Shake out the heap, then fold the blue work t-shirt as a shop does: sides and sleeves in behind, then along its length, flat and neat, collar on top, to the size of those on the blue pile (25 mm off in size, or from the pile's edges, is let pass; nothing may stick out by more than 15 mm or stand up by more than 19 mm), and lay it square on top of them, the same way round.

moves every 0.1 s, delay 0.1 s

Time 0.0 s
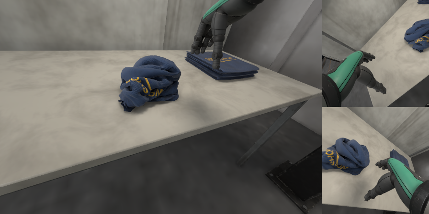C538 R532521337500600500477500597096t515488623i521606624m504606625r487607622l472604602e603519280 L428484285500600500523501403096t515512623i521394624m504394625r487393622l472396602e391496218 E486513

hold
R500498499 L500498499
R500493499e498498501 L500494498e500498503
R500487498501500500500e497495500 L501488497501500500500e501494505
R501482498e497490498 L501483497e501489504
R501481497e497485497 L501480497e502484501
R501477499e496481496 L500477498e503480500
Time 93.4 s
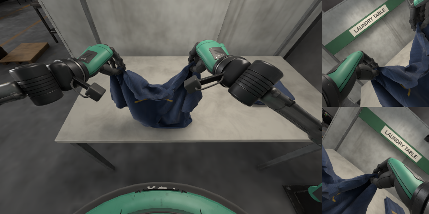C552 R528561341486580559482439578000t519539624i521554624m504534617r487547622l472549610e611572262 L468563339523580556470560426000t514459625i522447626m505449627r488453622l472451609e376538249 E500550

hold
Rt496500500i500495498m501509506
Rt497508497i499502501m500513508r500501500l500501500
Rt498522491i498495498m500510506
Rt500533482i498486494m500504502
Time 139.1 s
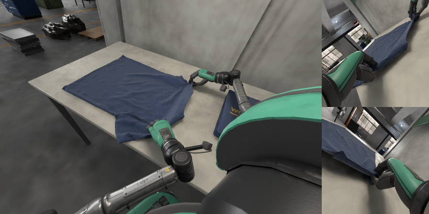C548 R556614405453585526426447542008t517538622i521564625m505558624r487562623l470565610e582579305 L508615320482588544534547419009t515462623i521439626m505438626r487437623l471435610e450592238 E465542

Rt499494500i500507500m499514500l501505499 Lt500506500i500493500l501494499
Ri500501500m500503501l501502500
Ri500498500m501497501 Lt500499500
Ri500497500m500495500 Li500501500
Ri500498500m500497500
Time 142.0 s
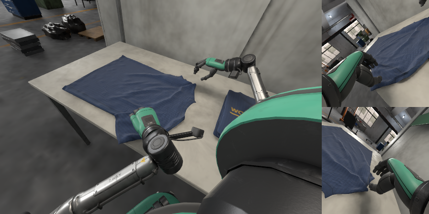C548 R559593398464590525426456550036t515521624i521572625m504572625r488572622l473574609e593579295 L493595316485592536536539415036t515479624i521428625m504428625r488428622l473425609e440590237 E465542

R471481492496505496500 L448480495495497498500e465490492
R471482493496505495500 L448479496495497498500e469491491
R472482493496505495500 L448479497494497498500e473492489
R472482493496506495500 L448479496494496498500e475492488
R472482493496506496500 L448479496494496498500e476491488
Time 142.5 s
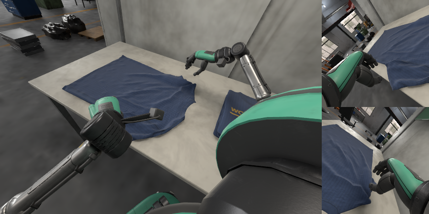C548 R545584394474594522428466560036t515521624i521572625m504572625r488572622l473574609e596576294 L467585313487596526542529414036t515479624i521428625m504428625r488428622l473425609e424586233 E465542

R471482493496506496500e506483510 L448480496495497498500e477491488
R472483493496505496500 L448481495495497498500e478491487
R477488493497504496500 L450486487496497498500e478494480
R483493492497503497500 L453492478497497499500e477497470
R486496492498503498500 L455497473498498499500e477498463
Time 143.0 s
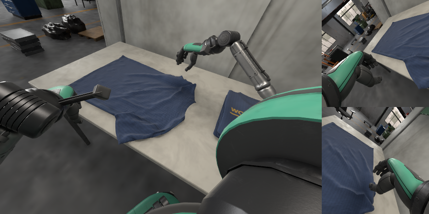C548 R533577390483597518431476569036t515521624i521572625m504572625r488572622l473574609e598568299 L442577309491598518547520414036t515479624i521428625m504428625r488428622l473425609e412582225 E465542

R486495492498503498500 L456496472498498499500
R486496492498504498500 L455496472498498499500
R486496492497504498500 L455497473498498499500
R486497493498503499500 L455497473498498499500
R486496493498503499500 L455497472498498499500
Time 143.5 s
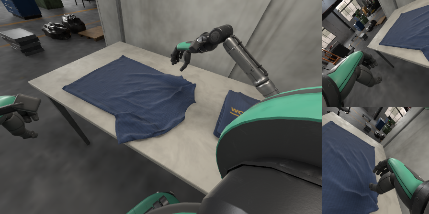C548 R526575386488598514435481574036t515521624i521572625m504572625r488572622l473574609e599565302 L419575295492599514550516415036t515479624i521428625m504428625r488428622l473425609e402580206 E465542

R486497492498503498500 L455496472498498499500
R486496492497503498500 L455496473498498499500
R486497493497503498500 L455496473498497499500
R486496493498503498500 L455497473498497500500
R486496492498503498500 L455497473498498500500
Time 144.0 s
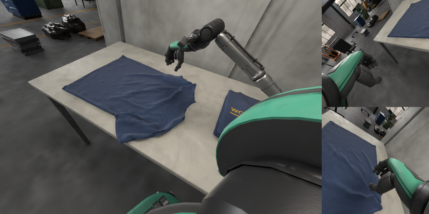C548 R519574382491599511438486578036t515521624i521572625m504572625r488572622l473574609e598560306 L397574280494599511554513417036t515479624i521428625m504428625r488428622l473425609e398574185 E465542

R487496492498503498500 L455497473497498499500
R486496493498503498500 L454496472
R487497493498503498500 L457496474498498499500
R491498495 L472498483
R496499498499501500500 L489499493
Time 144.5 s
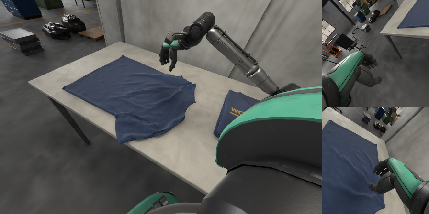C548 R512572378495600508442491581036t515521624i521572625m504572625r488572622l473574609e594558310 L375572267495600508557509418036t515479624i521428625m504428625r488428622l473425609e399568170 E465542

hold
R501500501
hold
B501502498
B504506492
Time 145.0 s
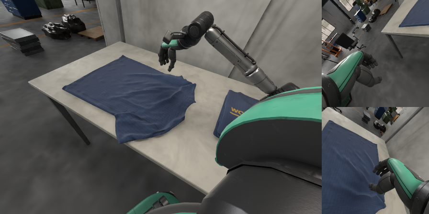C548 R512572378495600507443491581036t515521624i521572625m504572625r488572622l473574609e594558311 L374572266495600507557509418036t515479624i521428625m504428625r488428622l473425609e399568169 E465542

B509512483
B514519473
B518526463
B522533454
B527538445
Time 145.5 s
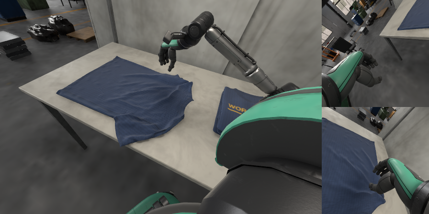C548 R512572378495600507443491581036t515521624i521572625m504572625r488572622l473574609e594558312 L374572266495600507557509418036t515479624i521428625m504428625r488428622l473425609e401568167 E465542

B531543438
B535547431
B538552426
B542555420
B544557416
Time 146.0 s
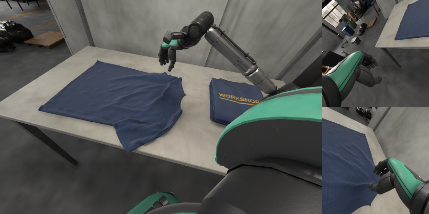C548 R512572378495600507443491581036t515521624i521572625m504572625r488572622l473574609e594558313 L374572266495600507557509418036t515479624i521428625m504428625r488428622l473425609e403568166 E465542

B545558413
B546560412
B546561411
B546560412
B545559413
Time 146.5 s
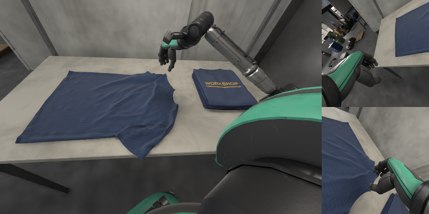C548 R512572378495600507443491581036t515521624i521572625m504572625r488572622l473574609e594558314 L374572266495600507557509418036t515479624i521428625m504428625r488428622l473425609e404568166 E465542

B544557416
B542555419
B539552424
B535548430
B532544437
